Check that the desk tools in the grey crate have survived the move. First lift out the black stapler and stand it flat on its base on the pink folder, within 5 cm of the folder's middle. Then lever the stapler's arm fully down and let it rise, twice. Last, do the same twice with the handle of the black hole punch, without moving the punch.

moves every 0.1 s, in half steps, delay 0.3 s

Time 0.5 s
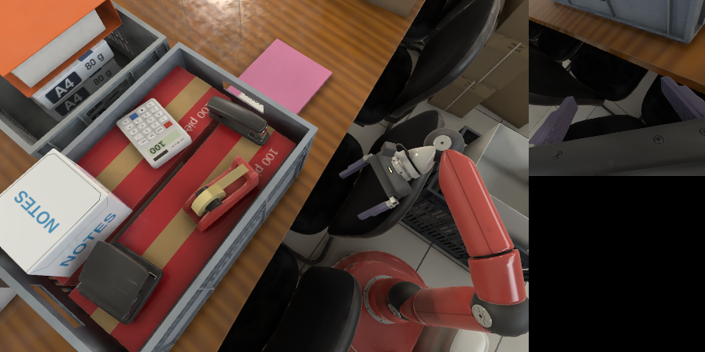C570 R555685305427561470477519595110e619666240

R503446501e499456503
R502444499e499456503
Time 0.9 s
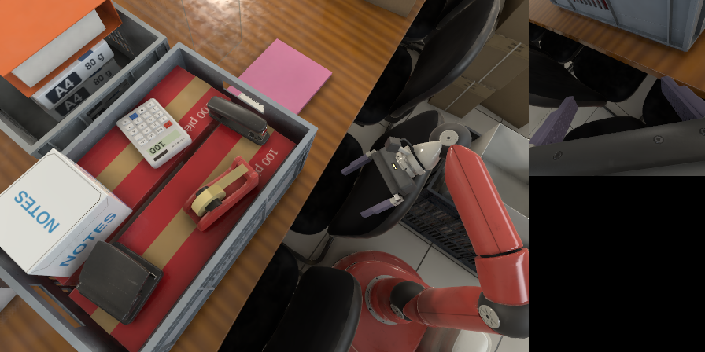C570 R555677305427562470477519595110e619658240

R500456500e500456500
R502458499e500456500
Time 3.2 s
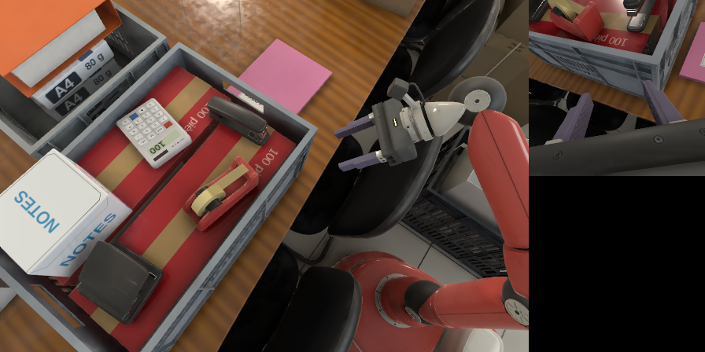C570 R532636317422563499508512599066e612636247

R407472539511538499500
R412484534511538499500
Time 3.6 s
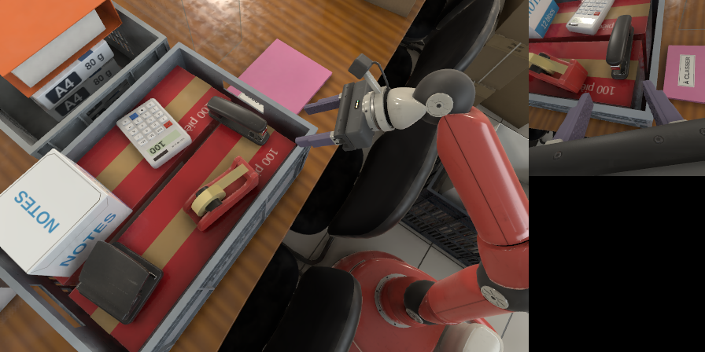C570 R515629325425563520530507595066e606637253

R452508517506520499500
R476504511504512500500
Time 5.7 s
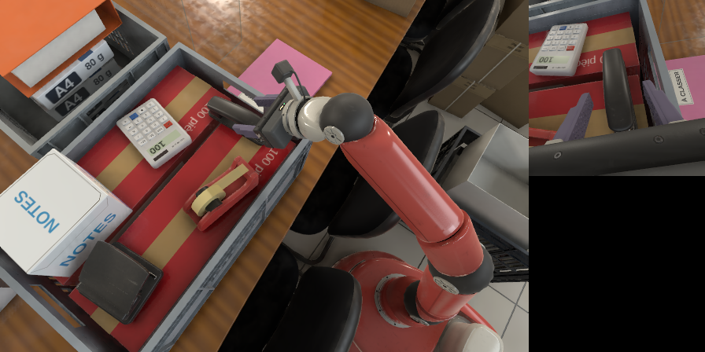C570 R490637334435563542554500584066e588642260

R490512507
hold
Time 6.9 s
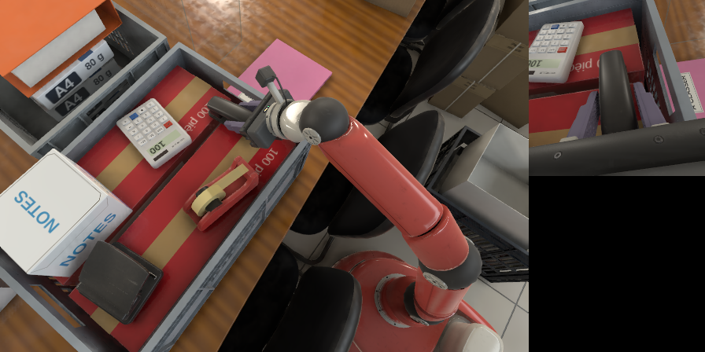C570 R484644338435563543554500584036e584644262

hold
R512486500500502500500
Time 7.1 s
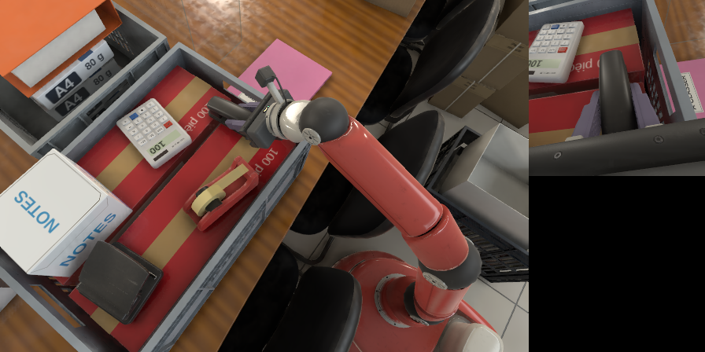C570 R484644338435563543555500584035e584644262

R521470500501504502500
R538444502501506502500e496502497
R552426508502508504500e492504502
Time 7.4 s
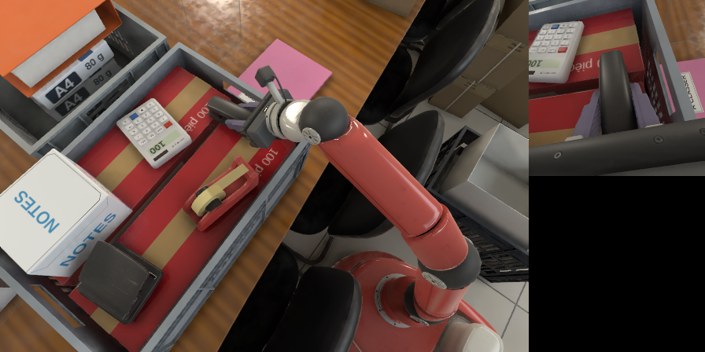C570 R484644338435563542555500584035e584644262

R567422523502512504500e492506514
R575434541501514502500e496508527
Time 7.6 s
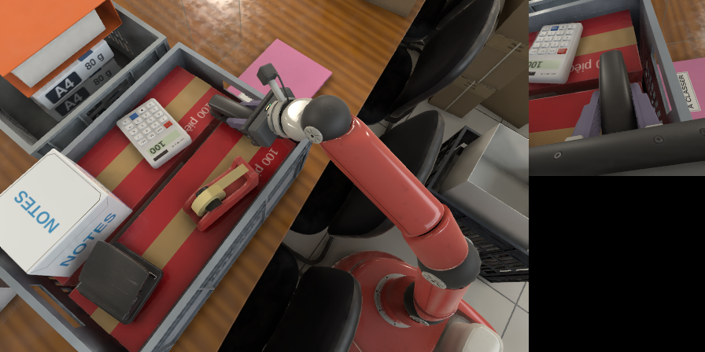C570 R486641338435563543556500583035e584644262

R577468565500516500500e502506529
R569506581500516500500e512502523
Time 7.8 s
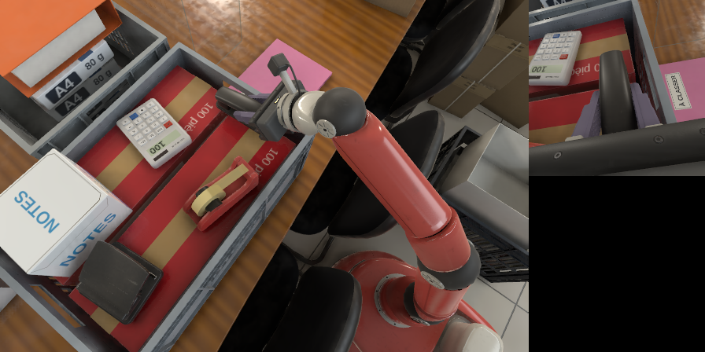C570 R491634338436562545558500582035e584644262

R556540586500514500500e519498510
R544558581500512500500e518496504
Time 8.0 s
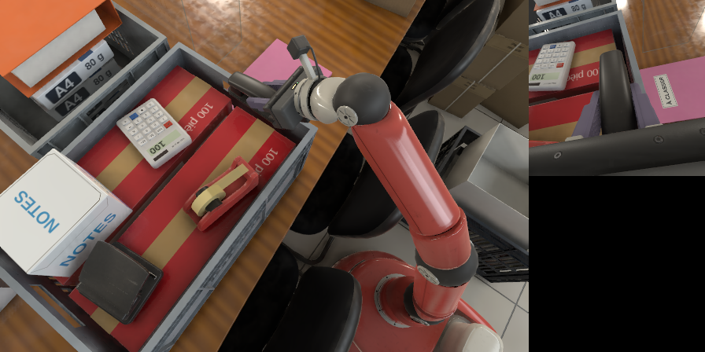C570 R500626343438561549563500578035e584645266

R532572576500510500500e512498505
R523580572500510500500
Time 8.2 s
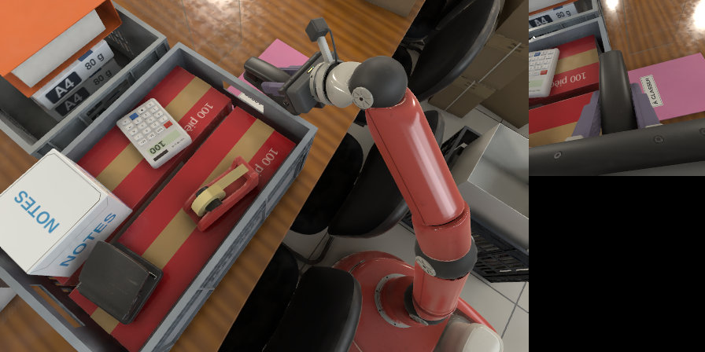C570 R505628350441562552566500575035e584645267

R518586570500508500500
R515588565500508500500
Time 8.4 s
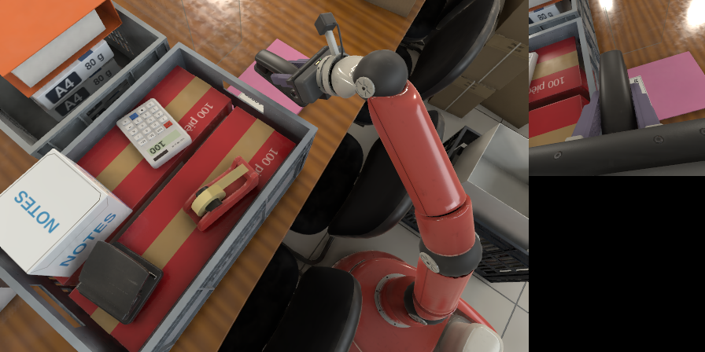C570 R510635361444562555570500572035e587644268

R512590564500506500500
R508588561500506500500
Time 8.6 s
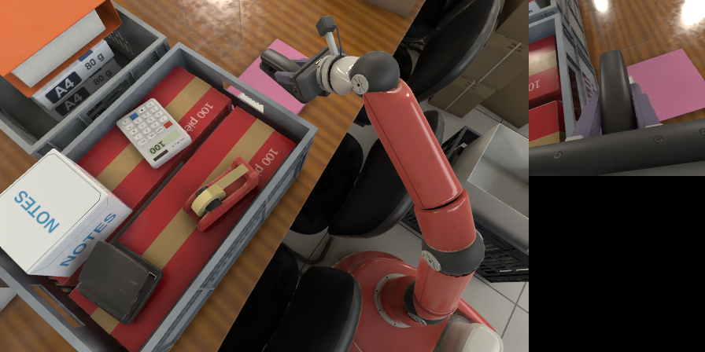C570 R512644368446562556572500569035e587644269

R507592560500506500500
R505592556500506500500
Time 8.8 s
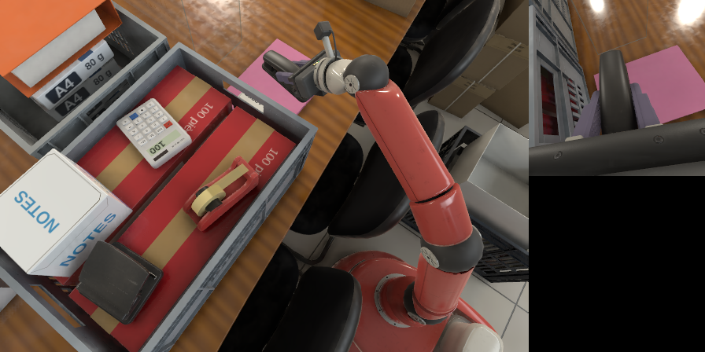C570 R514654375447562558574500567035e587645271

R504586553
R503580548500504500500
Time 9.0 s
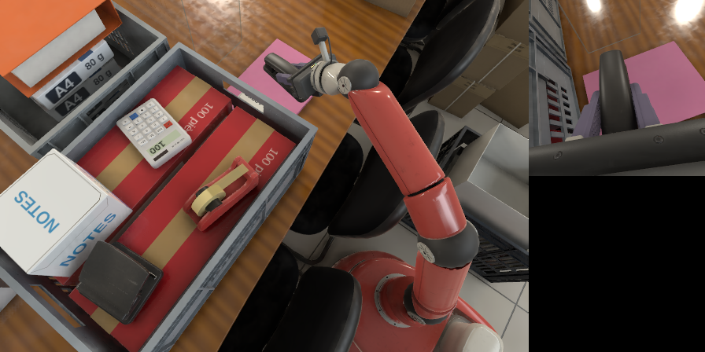C570 R514661380448562558575500566035e586646272

R503560535
R503538521
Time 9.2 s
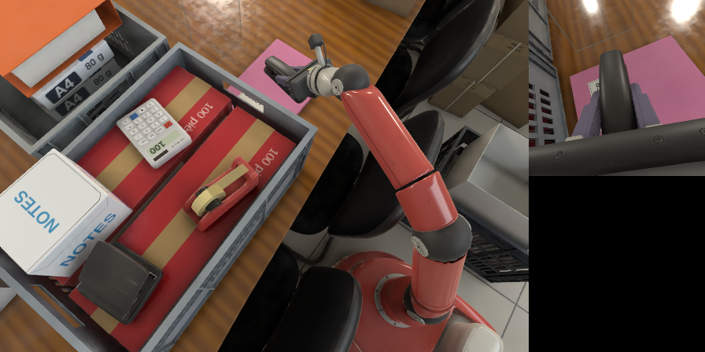C570 R514671386449562559576500565035e585648275

R501514511502502499500
R502504504
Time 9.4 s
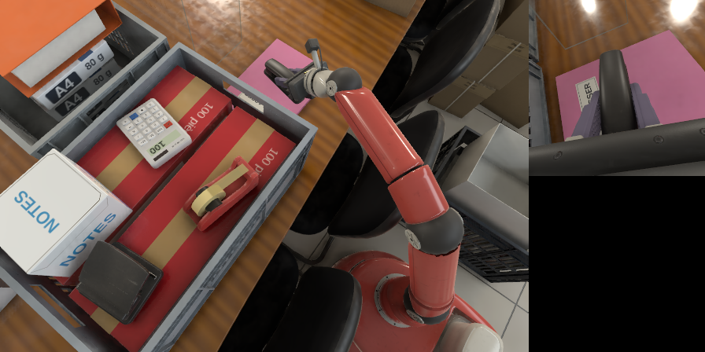C570 R515679391450563560577500564035e583650278

hold
R501496497501500502500
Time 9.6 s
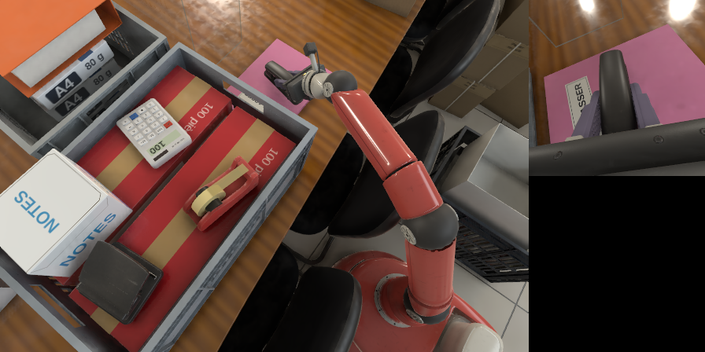C570 R515684394450563560577500563035e582651280

R501496497
hold
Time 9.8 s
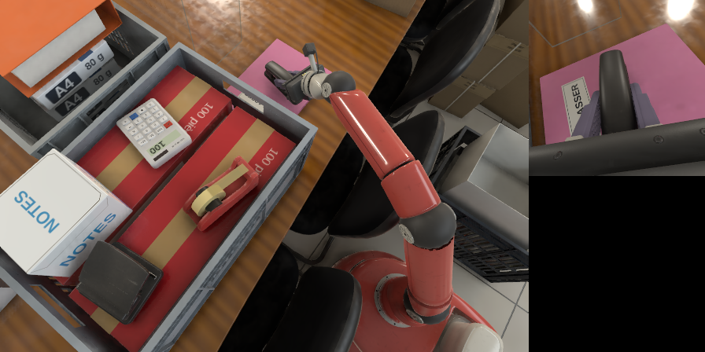C570 R515685395451563561578500563035e582651280

R502498499
R498506505
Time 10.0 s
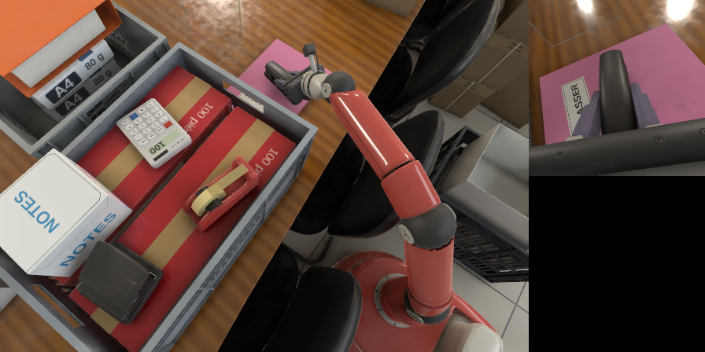C570 R515685395451563561578500563035e582651280

R494518510
R492528511500498500500
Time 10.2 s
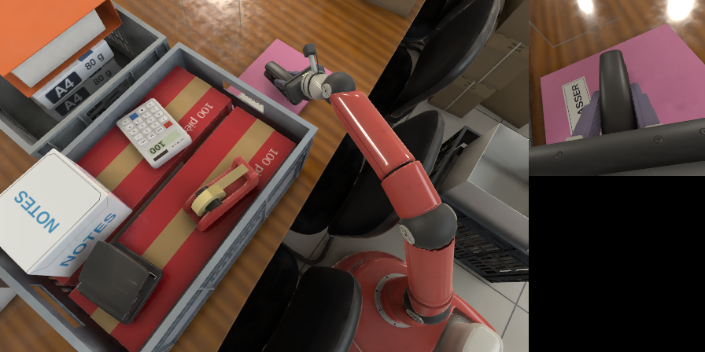C570 R515685394451562561578500563035e582651280

R495528507
R498522505
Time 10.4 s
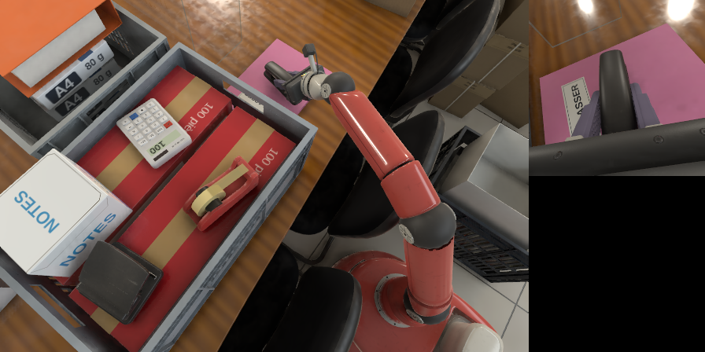C570 R514687396451562561578500563035e581652281

R500516500500500500500
hold
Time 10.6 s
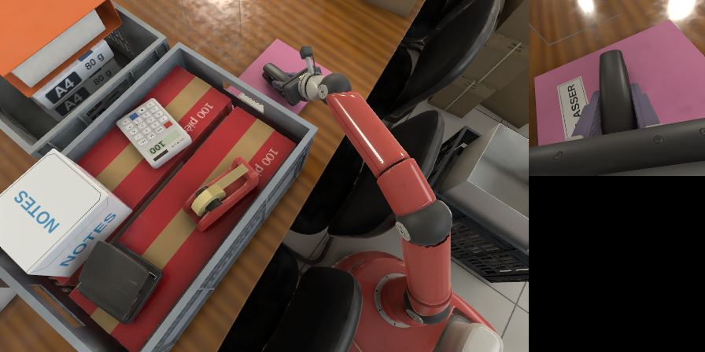C570 R513690397451563560577500563035e581653283

hold
hold
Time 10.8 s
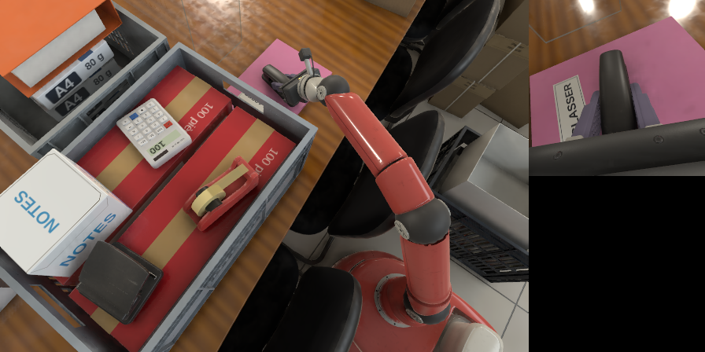C570 R513692397451562560577500563035e581653283

R502502499499500498517
hold
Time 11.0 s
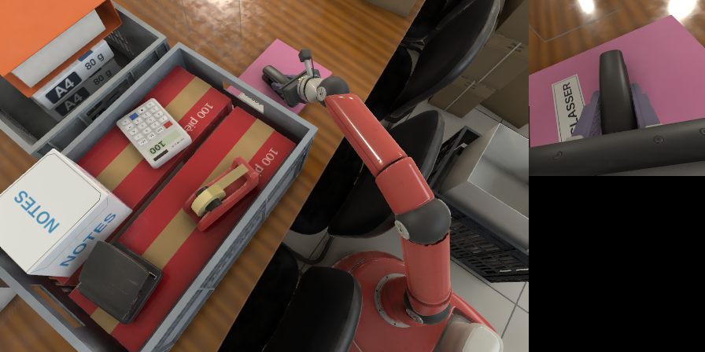C570 R513692397451562561577500563035e581653283

R500498500
hold
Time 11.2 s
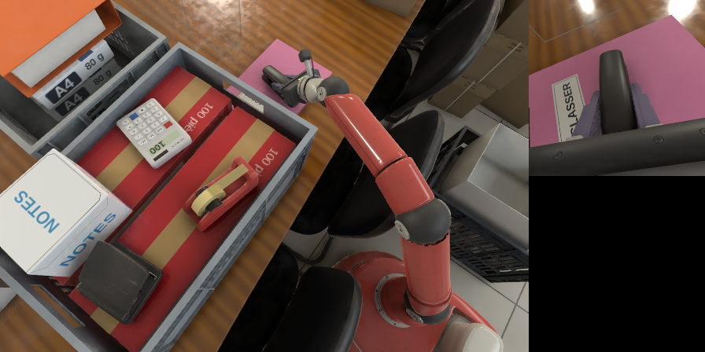C570 R513693397451563560577500563043e581653283

R503496496
R509488491497500499500
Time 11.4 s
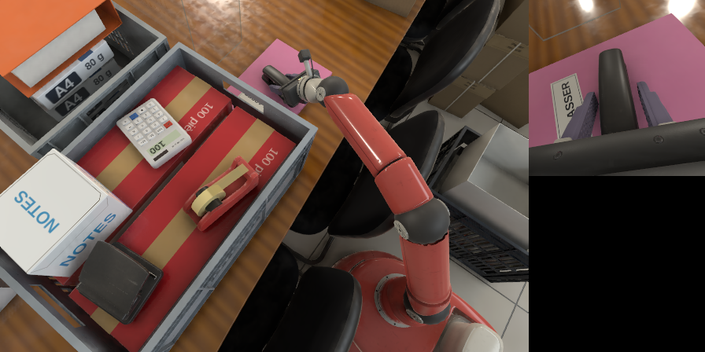C570 R513693397451563560577500563052e580653283

R516474482494500497500
R525454471489500492500
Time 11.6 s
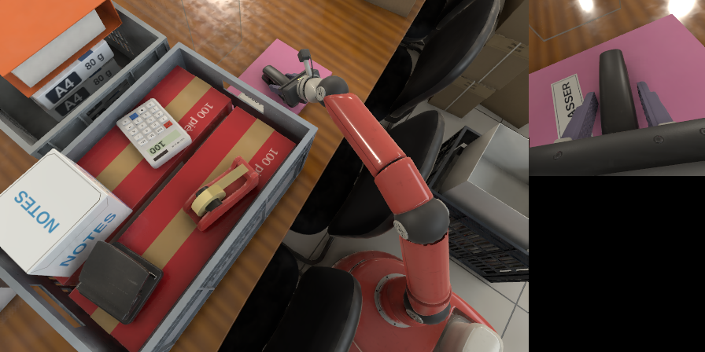C570 R513693397451563560577500563052e580653283

R532444462487500489500
R532448467487500489500
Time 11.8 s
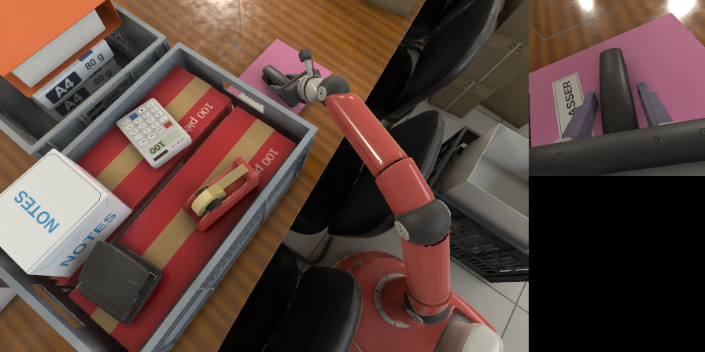C570 R514691396451564559577500563052e581653283

R523466476491500491500
R511482487
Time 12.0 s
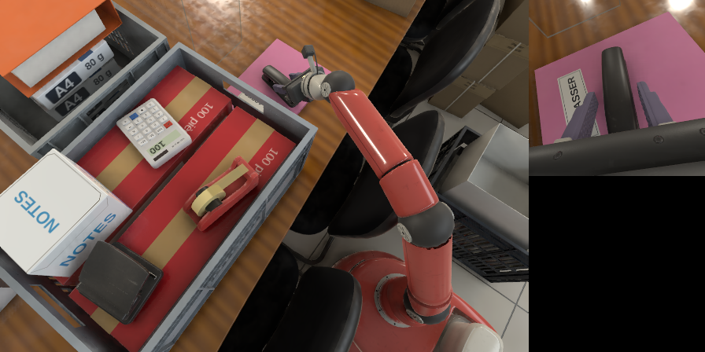C570 R516686393453568557577500563052e581652281

R505492493497500499500
R502498499
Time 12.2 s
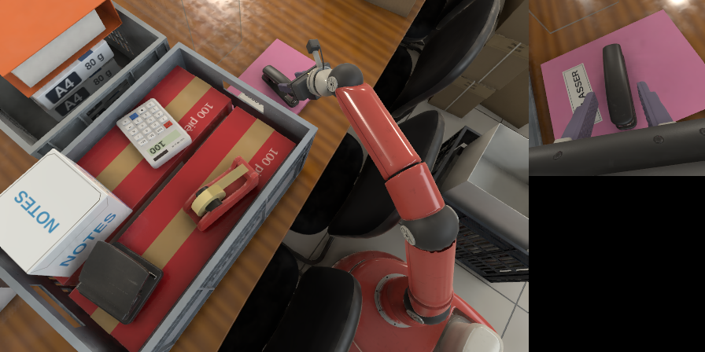C570 R519682389456572554577500563052e582651280

hold
R500500500500500500460
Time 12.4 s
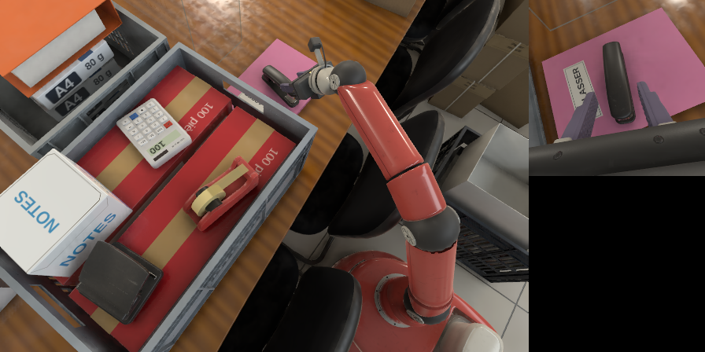C570 R520680388457573553577500563052e583650279

R500498500502500499460
R500500500503500501460
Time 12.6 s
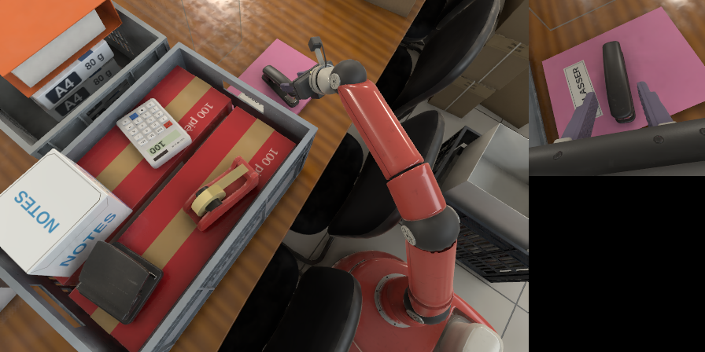C570 R520680388457573552577500563052e583650280

R500500500501500502467
R502500499
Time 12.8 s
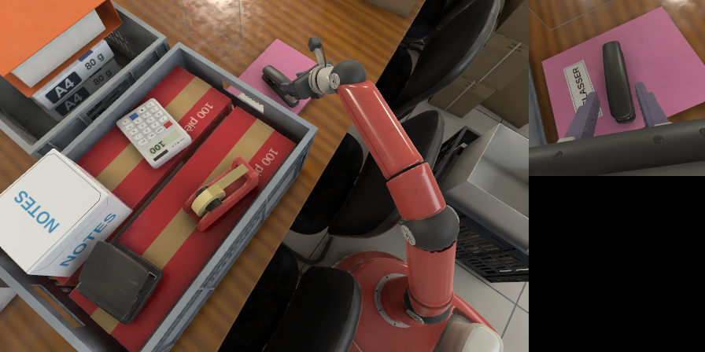C570 R520681388457573552577500563040e582650280

R504508498
R503520496
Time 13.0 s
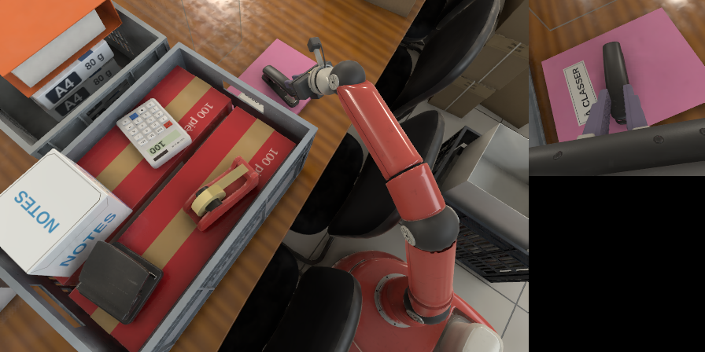C570 R520681389457573553577500563011e582650279

R504528495
R504532495
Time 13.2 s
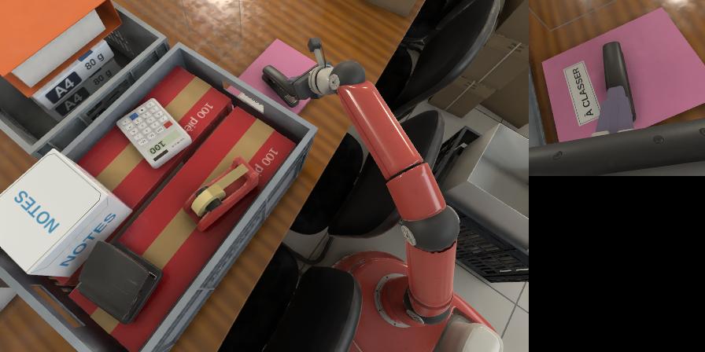C570 R520681389457573553577500563000e583650279

R505532497
R504530498
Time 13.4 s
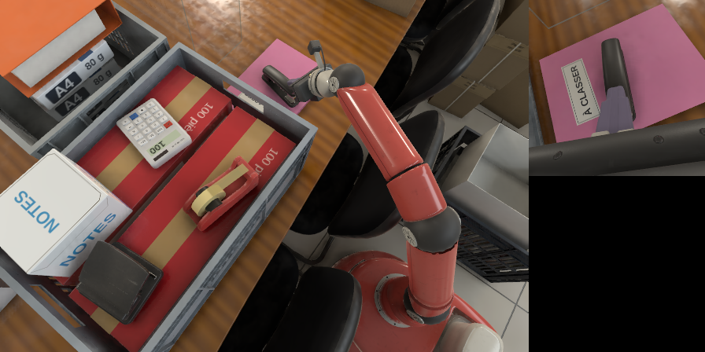C570 R520683388457573553577500563000e583650279

R502518499
R502516499
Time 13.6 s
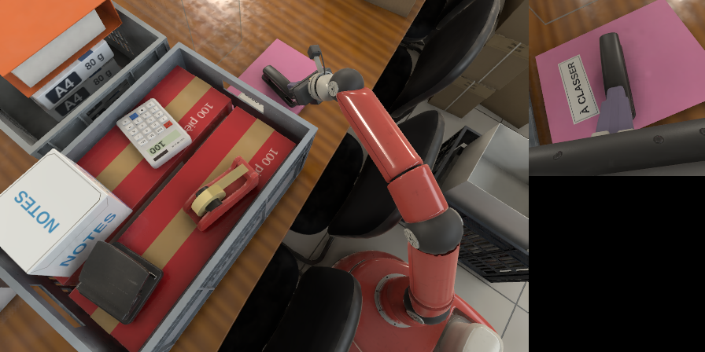C570 R521687388456573553577500563000e583649278

hold
hold
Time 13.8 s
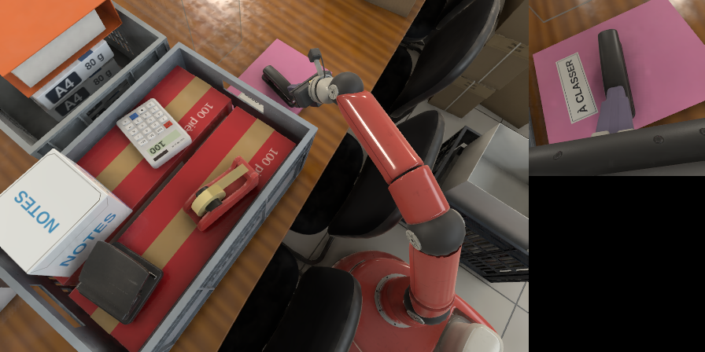C570 R521688388456572554577500563000e584649277

R501506502
R499496503
R497480504
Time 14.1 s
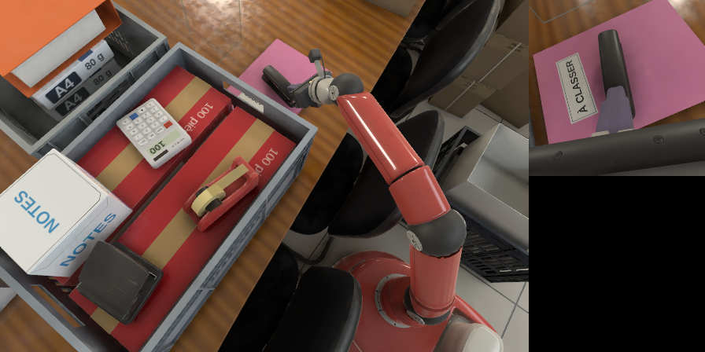C570 R521688388456571554577500563000e584649277

R497466504499500498500
R497466504
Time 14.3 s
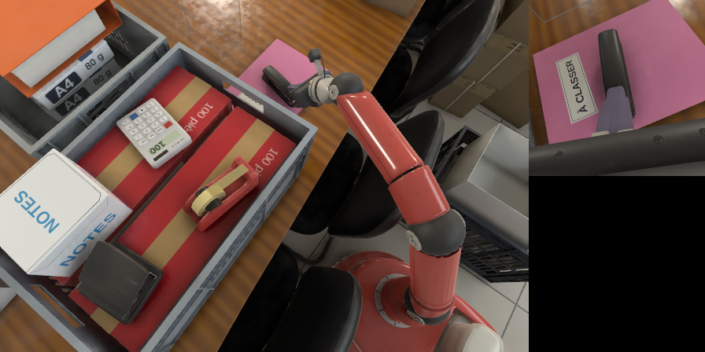C570 R521688388456572553577500563000e584649277

R501474502
R503492501
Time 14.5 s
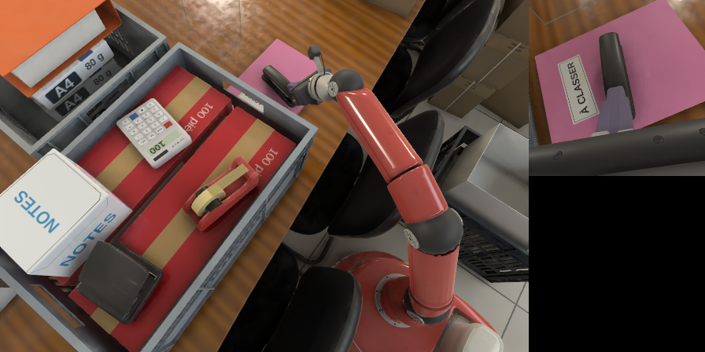C570 R520684388457573553577500563000e583650278

R504512498
R503526496
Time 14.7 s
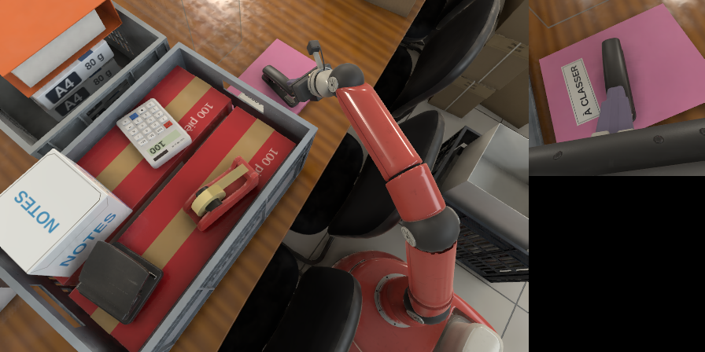C570 R520682388457573553577500563000e582650279

R504530495
R504532495
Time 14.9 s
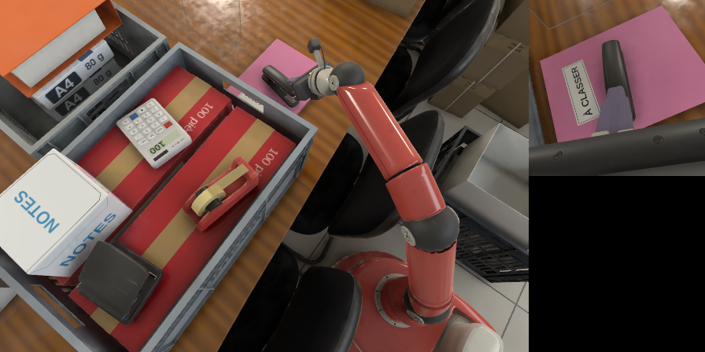C570 R520682389457573553577500563000e582650279

R504530495
R502520499
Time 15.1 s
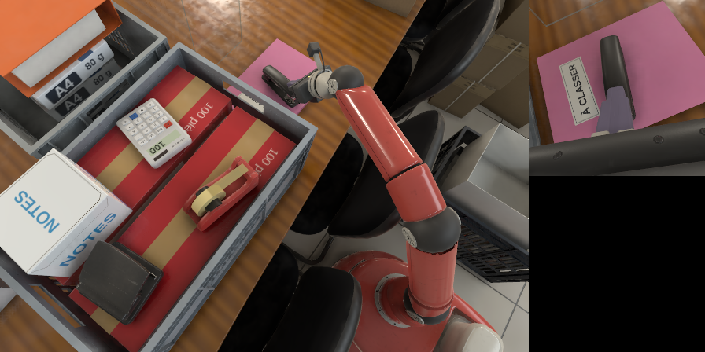C570 R520685388457573553577500563000e583650278

R502516499
hold
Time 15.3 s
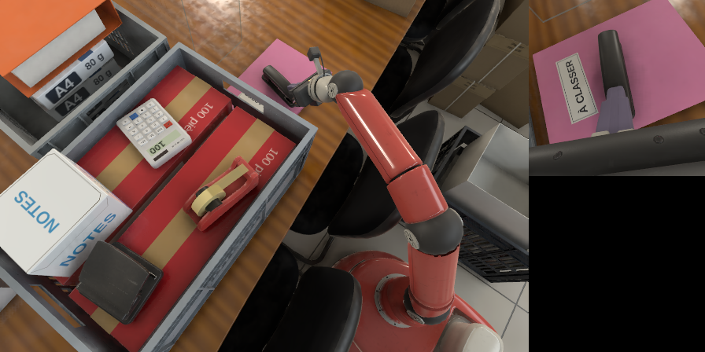C570 R521688388457573553578500563000e583649278

hold
R500500500
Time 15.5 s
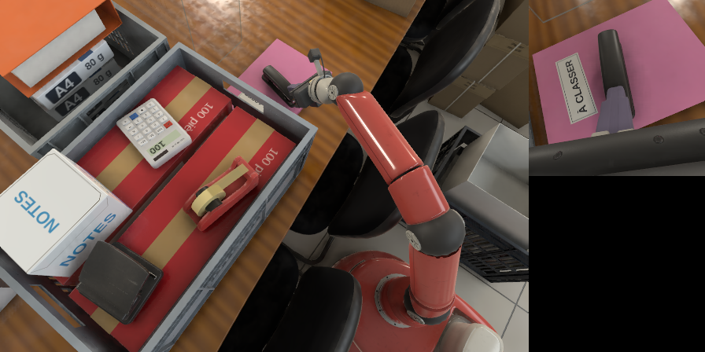C570 R521688388456572554578500563000e583649277

R498480501
R496450500499498498500
R492424493503494501500
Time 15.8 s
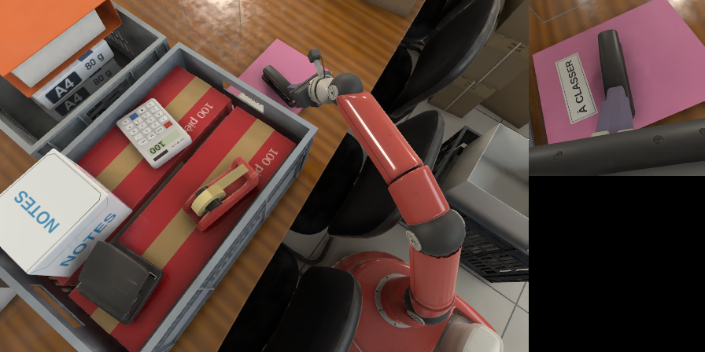C570 R521688388456572554578500563000e583649277

R488404477505488502500
R483394461507482505500
